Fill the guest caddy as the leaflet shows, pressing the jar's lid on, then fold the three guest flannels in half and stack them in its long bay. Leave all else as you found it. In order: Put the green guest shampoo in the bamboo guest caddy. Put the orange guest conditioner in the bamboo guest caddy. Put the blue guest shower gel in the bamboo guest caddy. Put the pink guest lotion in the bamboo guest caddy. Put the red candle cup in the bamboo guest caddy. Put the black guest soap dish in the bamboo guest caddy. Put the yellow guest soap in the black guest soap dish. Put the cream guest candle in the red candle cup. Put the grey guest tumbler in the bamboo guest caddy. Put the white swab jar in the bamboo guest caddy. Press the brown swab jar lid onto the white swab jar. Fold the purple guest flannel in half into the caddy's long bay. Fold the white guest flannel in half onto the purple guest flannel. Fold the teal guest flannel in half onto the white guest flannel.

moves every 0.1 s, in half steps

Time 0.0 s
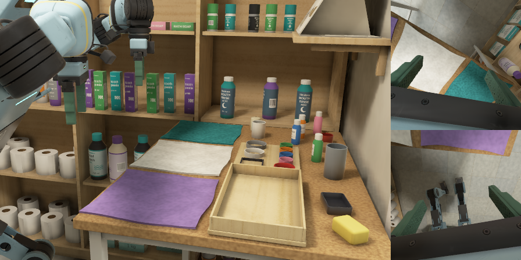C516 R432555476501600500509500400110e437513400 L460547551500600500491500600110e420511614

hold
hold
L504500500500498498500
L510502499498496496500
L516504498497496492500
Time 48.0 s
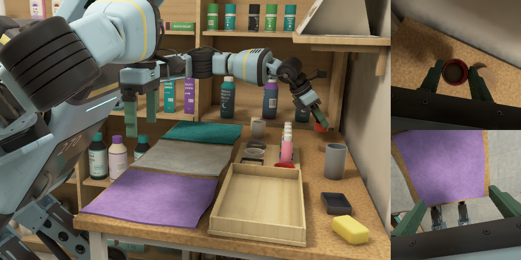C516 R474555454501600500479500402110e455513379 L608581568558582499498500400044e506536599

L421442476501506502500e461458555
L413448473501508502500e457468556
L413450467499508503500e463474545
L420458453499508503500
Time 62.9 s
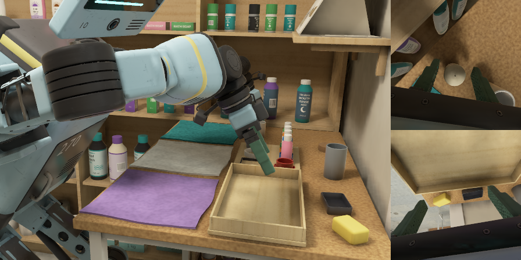C516 R542568443550587496508500600104e464520385 L561590605539591514533500406056e472541635

R579516519
R585516519
R585516519
R585520519500500500496
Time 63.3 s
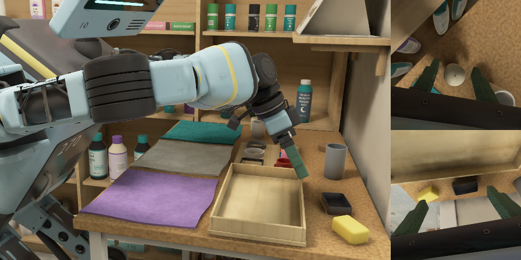C516 R560572448549587496508500600100e474524396 L561590605539591514533500406056e472541635

R582528516
R574538513
R558544507
R538546501
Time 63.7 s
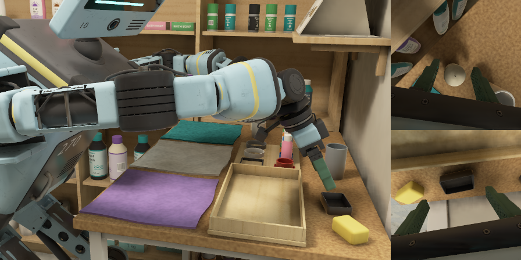C516 R574580450549587496508500600100e482531408 L561590605539591514533500406056e472541635

R523536498
R514524498
hold
R502502499
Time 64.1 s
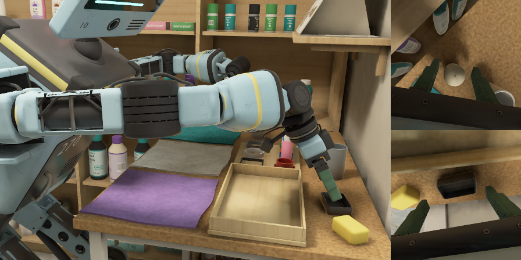C516 R576584450549587496508500600100e483535411 L561590605539591514533500406056e472541635

hold
hold
R504506500499500498497
R510514502
R515524504500498500497
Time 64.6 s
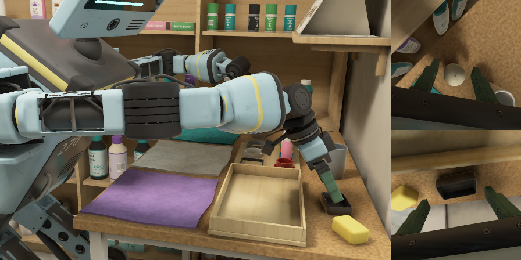C516 R578586450550586496508500600093e484535412 L561590605539591514533500406056e472541635

R520530504500498500496
R517530503
R512526501
R509520500
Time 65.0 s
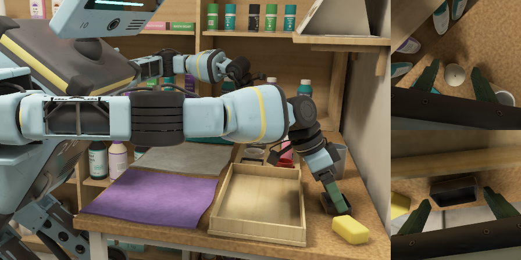C516 R581592450550587496508500600093e485540415 L561590605539591514533500406056e472541635

R506512499
R502506499
hold
hold
hold
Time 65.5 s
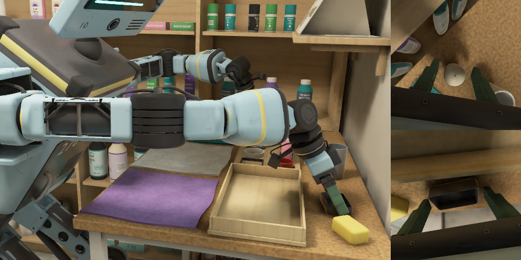C516 R581593450550586496508500600093e486541416 L561590605539591514533500406056e472541635

R500500500500500500497
R500500500500500500497
R500500500500500500497
R500500500500500500497
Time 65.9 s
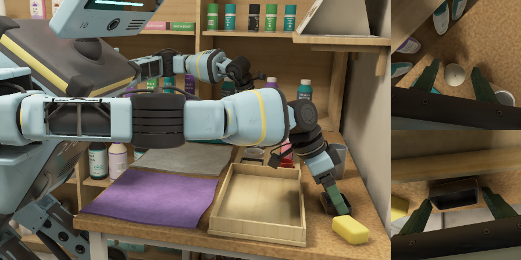C516 R581593450550586496508500600087e486541416 L561590605539591514533500406056e472541635

R500500500500500500497
R500500500500500500497
R500500500500500500497
R500500500500500500497
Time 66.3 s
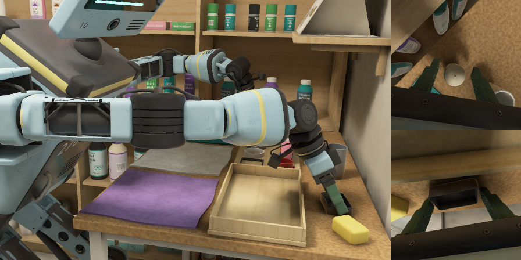C516 R581593450550586496508500600081e486541416 L561590605539591514533500406056e472541635

R500500500500500500497
R500500500500500500497
R500500500500500500497
R500500500500500500497
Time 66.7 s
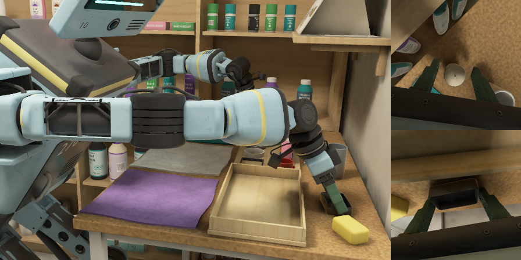C516 R581593450550586496508500600076e486541416 L561590605539591514533500406056e472541635

R500500500500500500497
R500500500500500500497
hold
R500500500500500500497
R500500500500500500497
R500500500500500500497
R500500500500500500497
R500500500500500500497
R500500500500500500497
R500492500500500500497
R498476501500500500497
R493454503500500500497e496468495
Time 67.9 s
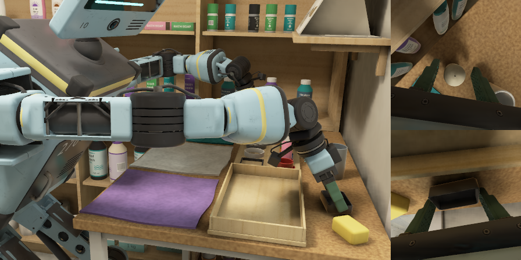C516 R581591450550587496508500600075e486540416 L561590605539591514533500406056e472541635

R488434508500500500497
R478432523500502500497
R462452548500504500497
R453472565500506500500
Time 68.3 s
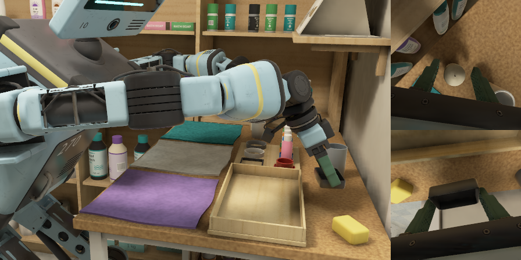C516 R576579456550586495509500600075e484531415 L561590605539591514533500406056e472541635

R447488572500506500500
R447496577500506500500
R447498577500508500500
R446498575500508500500
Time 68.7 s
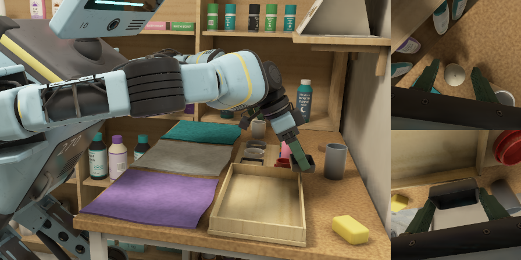C516 R565577472550586493514500599075e484527419 L561590605539591514533500406056e472541635

R445498577500506500500
R447498577500506500500e504482542
R447498577501506502500e502478548
R448502574501506502500e502484549
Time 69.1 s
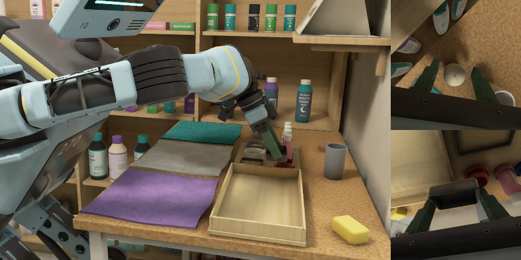C516 R553577488550586490519500598075e485523427 L561590605539591514533500406056e472541635

R450510575500506500500e505496555
R460522566500504500500
R474534554500502500500
R487536534
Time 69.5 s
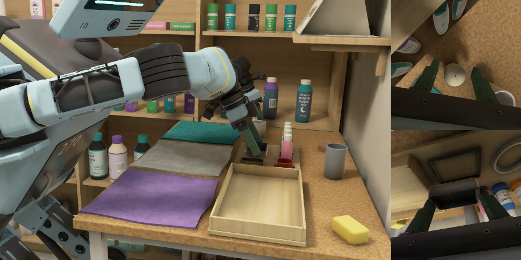C516 R544582502549587489522500598075e486524438 L561590605539591514533500406056e472541635

R494528520
R496516511
hold
hold
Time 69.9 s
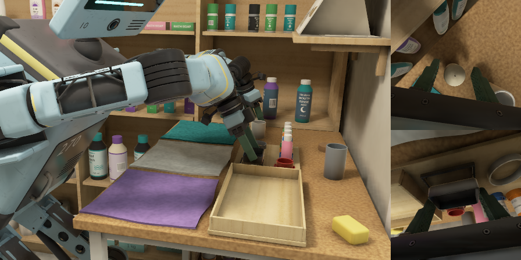C516 R543586505549586489522500598075e486526440 L561590605539591514533500406056e472541635

R500500500500500500497
R500500500500500500497
R500500500500500500497
R500500500500500500497
R500500500500500500497
R500500500500500500497
R500500500500500500497
R500500500500500500497
R500502500500500500497
R497506499500500500497
R495510498
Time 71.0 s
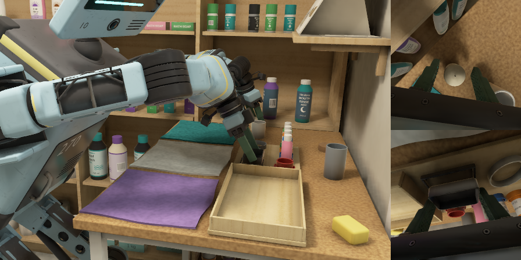C516 R543587505549587489522500598075e486526440 L561590605539591514533500406056e472541635

R495510498
R497510497
R497510499
R500510500
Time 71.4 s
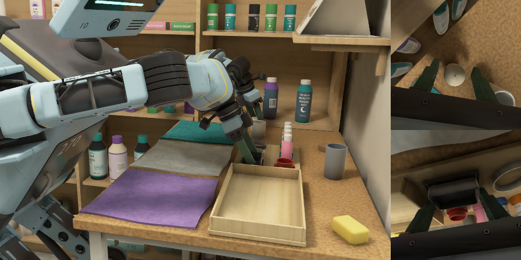C516 R542589504549587489522500597075e487527439 L561590605539591514533500406056e472541635

R500510500
R500510500
R500512500
R498512501
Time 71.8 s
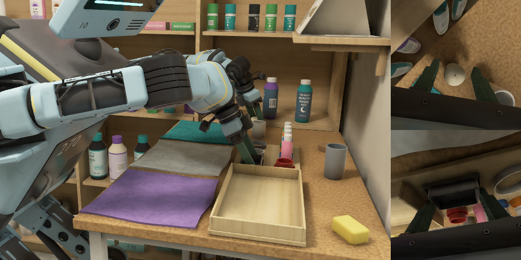C516 R542590504549586489522499597075e487528439 L561590605539591514533500406056e472541635

R500500500498500501497
R500498500498500501497
R500500500498500501500
hold
R500500500
hold
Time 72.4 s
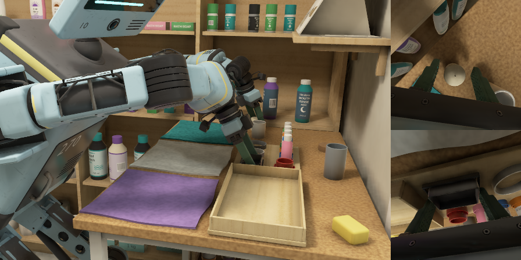C516 R542590504549586489522500597075e487528440 L561590605539591514533500406056e472541635

R500500500500500500510
R500500500500500500508
hold
hold
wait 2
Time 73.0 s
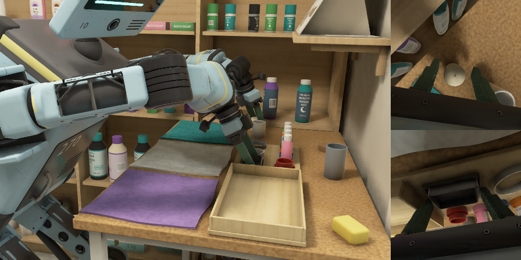C516 R542590504549586489522500597083e487528440 L561590605539591514533500406056e472541635

R497484499
R497464497
R500442489
R502434475500498500500
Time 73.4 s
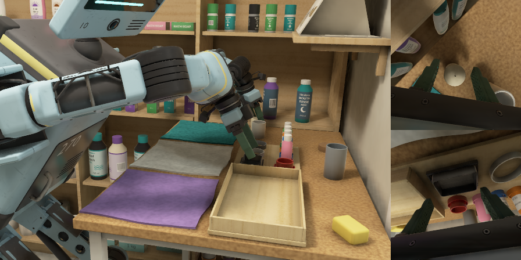C516 R542582503549586489522500598083e486525438 L561590605539591514533500406056e472541635

R509448448501492502500
R520470423501486502500
R525488410501484502500
R526496407499484503500
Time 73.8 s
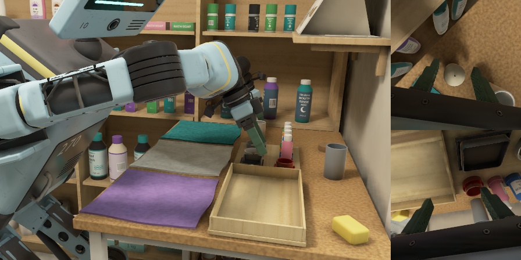C516 R546575486549587494512500599083e484521423 L561590605539591514533500406056e472541635

R525500410499486503500
R527500409501486502500e478504427
R526500407501484502500
R526498407501484502500
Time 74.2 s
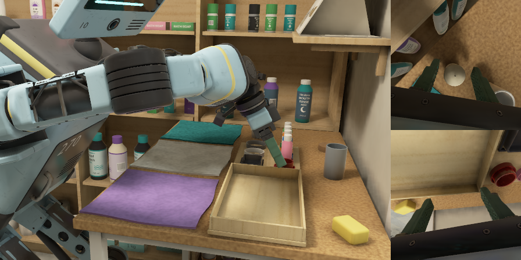C516 R552575467549587500501500600083e479523407 L561590605539591514533500406056e472541635

R526500407501486502500
R527500409501486502503
R525498410499484503500
R525498410499484503500
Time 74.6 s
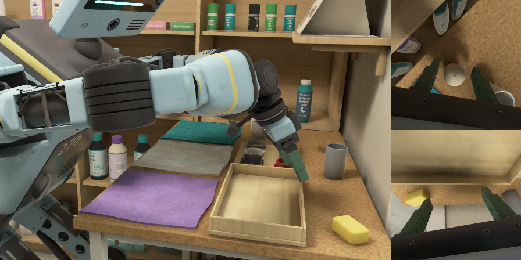C516 R558575447547588505489500599086e474527394 L561590605539591514533500406056e472541635

R527502409501486502500
R532506411500486500500
R540518418500484500500
R548528430500482500500
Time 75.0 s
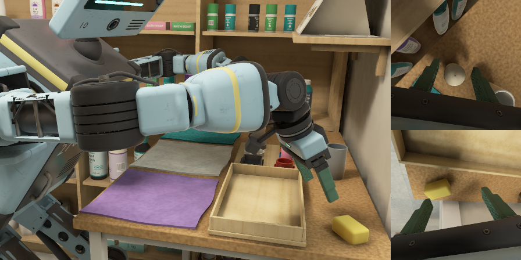C516 R566577429546588510478500598086e471532388 L561590605539591514533500406056e472541635

R548532446500484500500
R543530463500488500500
R531524477500492500500
R519516485499494498500
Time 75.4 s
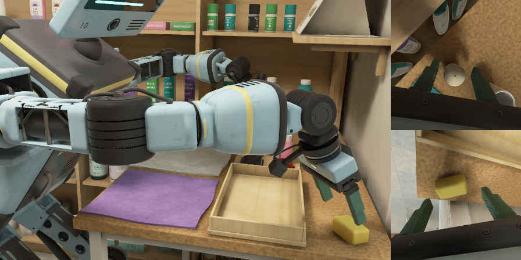C516 R574583421544588514470499595086e474538392 L561590605539591514533500406056e472541635

hold
R503502497
hold
hold
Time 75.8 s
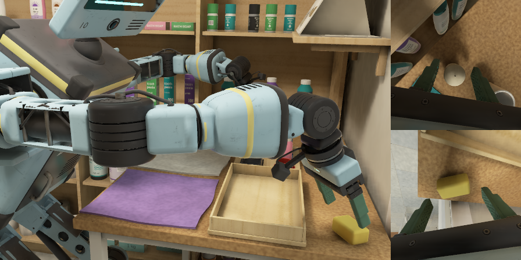C516 R574583420545588515469500595086e475539393 L561590605539591514533500406056e472541635

R503506501
R507512501500500500497
R512522503
R515528504498500501497
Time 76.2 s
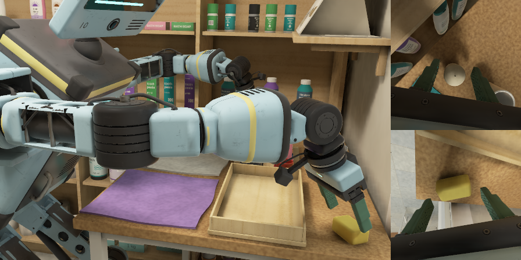C516 R576587421545588515469500595080e476540394 L561590605539591514533500406056e472541635

R512530503
R509526500500500500500
R504518500
R503512501
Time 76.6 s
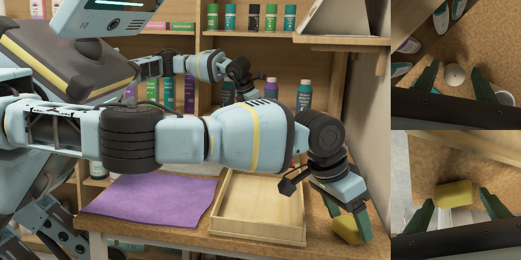C516 R578592421544588514469500595080e478543397 L561590605539591514533500406056e472541635

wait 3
R500500500500500500497
hold
hold
R500500500500500500497
R500500500500500500497
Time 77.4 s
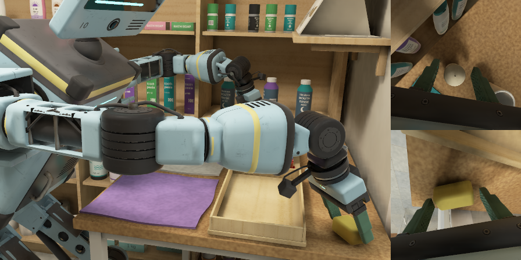C516 R578592421544588514469500595077e478544397 L561590605539591514533500406056e472541635

R500500500500500500497
R500500500500500500497
hold
R500500500500500500497
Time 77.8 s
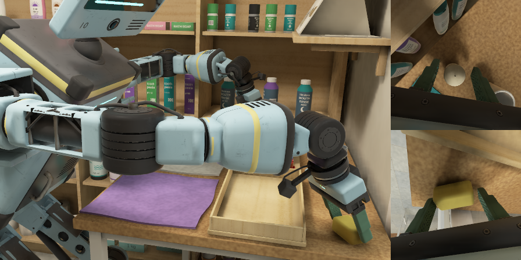C516 R578592421544588514469500595071e478544397 L561590605539591514533500406056e472541635

hold
R500500500500500500497
hold
R500500500500500500497
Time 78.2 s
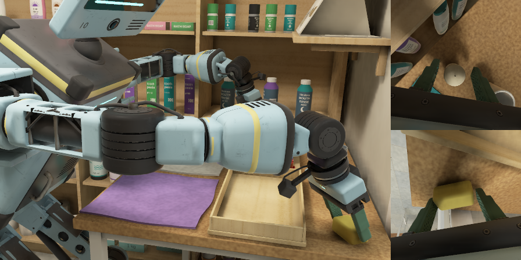C516 R578592421544588514469500595065e478544397 L561590605539591514533500406056e472541635

hold
R500500500500500500497
hold
R500500500500500500497
hold
R500500500500500500497
R500500500500500500497
R500500500500500500497
R500500500500500500497
R500500500500500500497
R500500500500500500497
R500500500500500500497
R500490500500500500497
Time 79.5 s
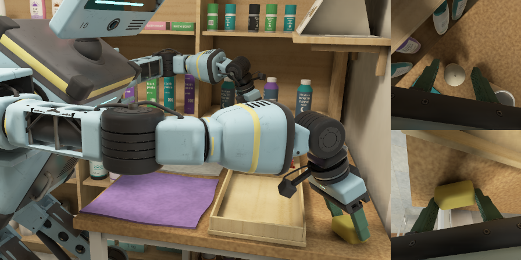C516 R578592421544588514469500595062e478544397 L561590605539591514533500406056e472541635

R498476501500500500497
R493452503500500500497
R488432508500500500497
R482432528500504500497e490454493
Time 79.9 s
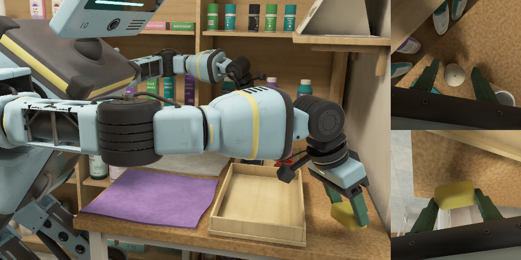C516 R577583422545588514469500595062e477539396 L561590605539591514533500406056e472541635

R471454557500512500497
R465476579500518500497
R464490586500518500497
R465496588500518500497
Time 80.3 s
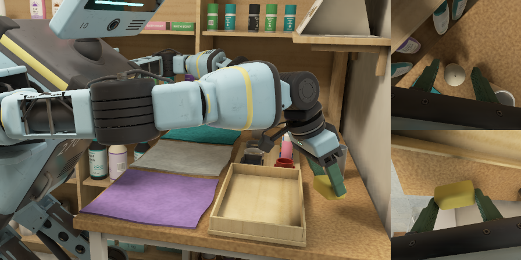C516 R570576437546588509480500598062e476531396 L561590605539591514533500406056e472541635

R465498588500518500497
R463498589500518500497
R462496587500518500500
R464498586500518500500
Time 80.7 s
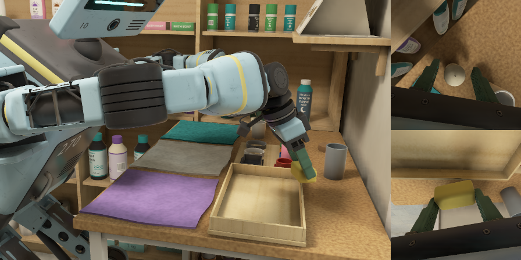C516 R562576456547588503493500600062e478527402 L561590605539591514533500406056e472541635

R465498588500518500500e517476552
R465498588500518500500
R463496589500518500500
R463498589500518500500
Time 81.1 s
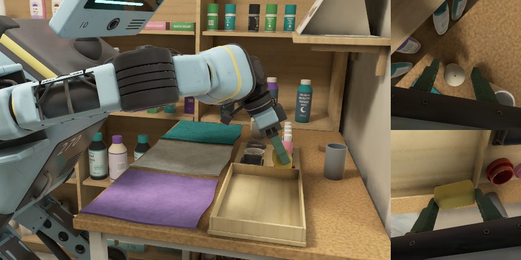C516 R554576474547588497506500600062e482523414 L561590605539591514533500406056e472541635

R463496589500518500500
R465500588500518500500
R465504588500516500500
R471514577499512498500
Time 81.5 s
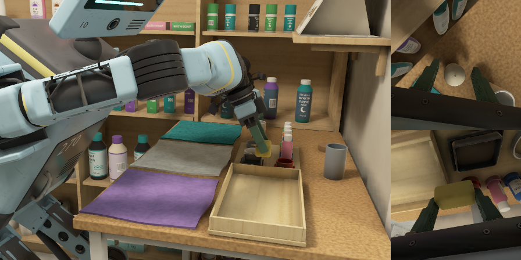C516 R546576493546589491519500598062e485521430 L561590605539591514533500406056e472541635

R478526563
R487530543e504510538
R493524527e503508525
R496514515e502506514
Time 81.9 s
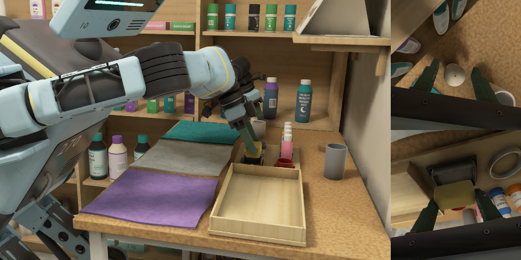C516 R542582504546588489522500598062e486523439 L561590605539591514533500406056e472541635

Re500500504
hold
hold
hold
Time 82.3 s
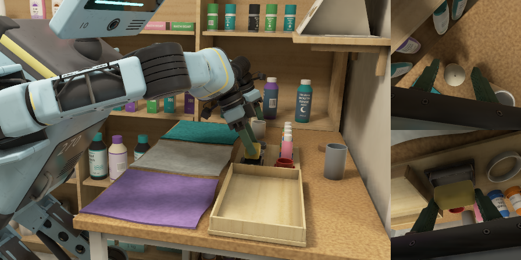C516 R542582504546588490522500598062e486523440 L561590605539591514533500406056e472541635

R500502500500502500500
R500506500
R500510500
R500510500
